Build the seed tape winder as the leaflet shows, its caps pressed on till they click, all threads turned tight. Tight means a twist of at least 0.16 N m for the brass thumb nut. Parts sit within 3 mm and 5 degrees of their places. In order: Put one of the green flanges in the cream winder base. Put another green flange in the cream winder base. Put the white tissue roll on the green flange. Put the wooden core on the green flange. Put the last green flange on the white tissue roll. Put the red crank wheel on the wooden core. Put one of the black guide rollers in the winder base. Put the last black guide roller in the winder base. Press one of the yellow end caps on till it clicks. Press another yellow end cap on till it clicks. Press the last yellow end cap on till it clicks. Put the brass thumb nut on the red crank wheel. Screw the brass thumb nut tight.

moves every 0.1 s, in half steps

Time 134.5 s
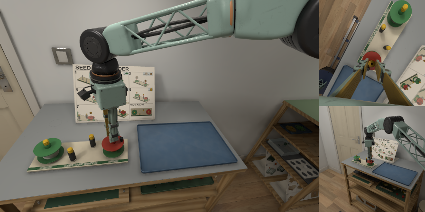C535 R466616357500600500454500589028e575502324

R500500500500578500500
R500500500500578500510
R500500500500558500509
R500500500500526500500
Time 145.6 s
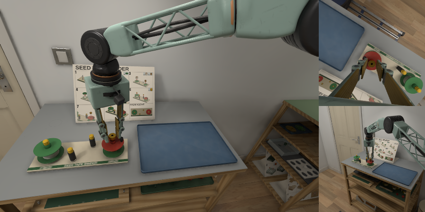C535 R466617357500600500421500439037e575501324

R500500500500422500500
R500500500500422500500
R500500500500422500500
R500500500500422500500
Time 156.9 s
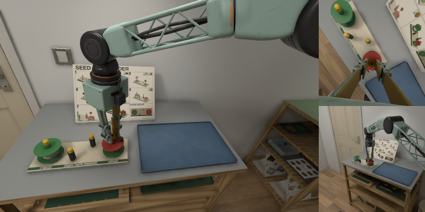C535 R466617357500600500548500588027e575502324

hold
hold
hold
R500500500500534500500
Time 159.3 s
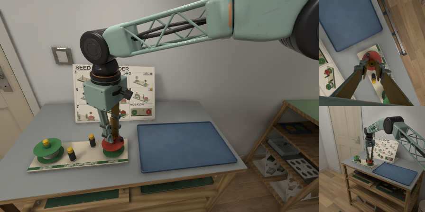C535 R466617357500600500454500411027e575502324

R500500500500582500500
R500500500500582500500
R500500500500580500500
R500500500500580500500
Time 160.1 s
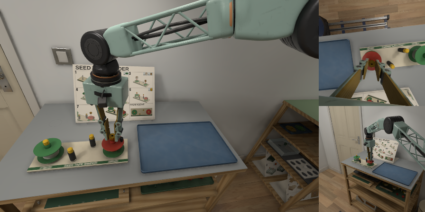C535 R466617357500600500401500515027e575502324

R500500500500566500500
R500500500500558500500
R500500500500554500500
R500500500500554500500
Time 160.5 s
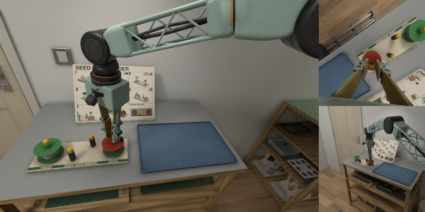C535 R466617357500600500417500556027e575502324

R500500500500554500500
R500500500500544500500
R500500500500522500500
hold
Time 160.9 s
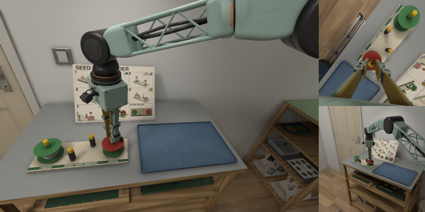C535 R466617357500600500434500575027e575502324

hold
R500500500500522500500
R500500500500540500500
R500500500500528500500
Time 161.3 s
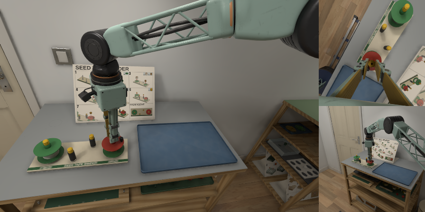C535 R466617357500600500448500585027e575502324

R500500500500510500500
hold
hold
R500500500500522500500
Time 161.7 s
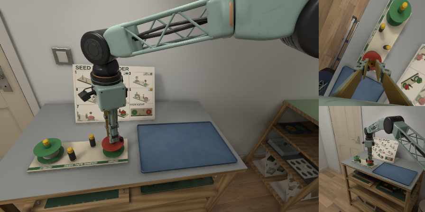C535 R466617357500600500450500587027e575502324

R500500500500540500500
R500500500500530500500
R500500500500512500500
hold
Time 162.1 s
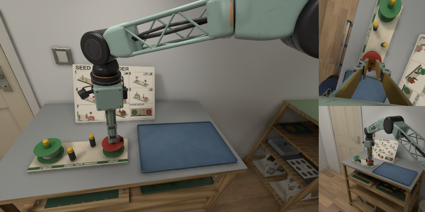C535 R466617357500600500466500594027e575502324

hold
R500500500500524500500
R500500500500542500500
R500500500500532500500
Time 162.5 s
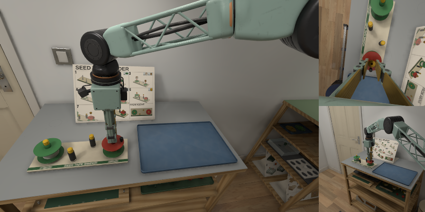C535 R466617357500600500482500598028e575502324

R500498500500514500500
hold
hold
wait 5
R500496500500502500516
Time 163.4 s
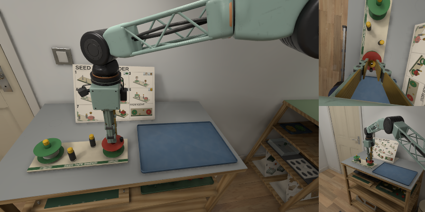C535 R466617357500600500485500599028e575502324

hold
hold
hold
R500494500
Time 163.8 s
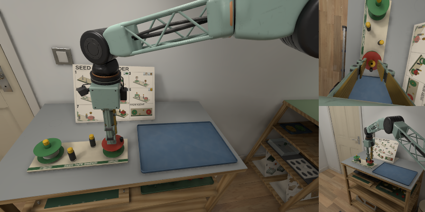C535 R466617357500600500485500599044e575502324

R500476500
R508454497500500500526
R518438495
R531428490
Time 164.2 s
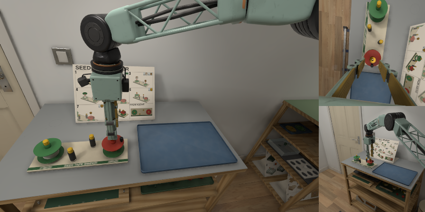C535 R468606356499600500485500599064e578496323

R545426486
R551428484
R553432483
R544444487
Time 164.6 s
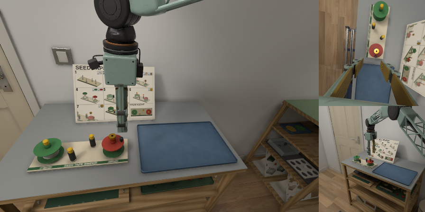C535 R479591353498600501485499599070e588477320

R531460490
R518478495
hold
hold
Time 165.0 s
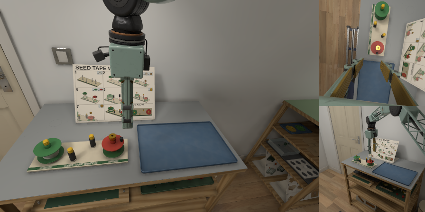C535 R482587352499600500485500599070e592471319

hold
hold
hold
hold
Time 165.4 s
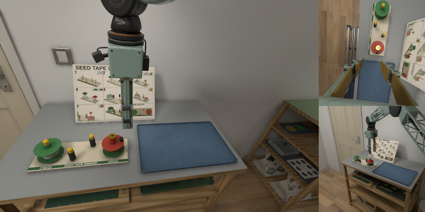C535 R482587352500600500485500599070e591471319

hold
hold
hold
hold
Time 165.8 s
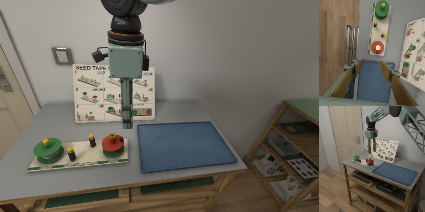C535 R482587352500600500485500599070e591472319

hold
hold
hold
hold
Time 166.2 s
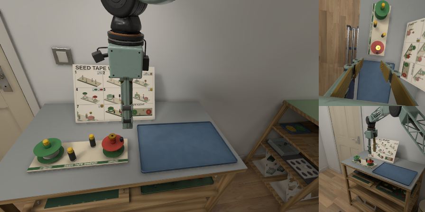C535 R482587352500600500485500599070e591472319

done
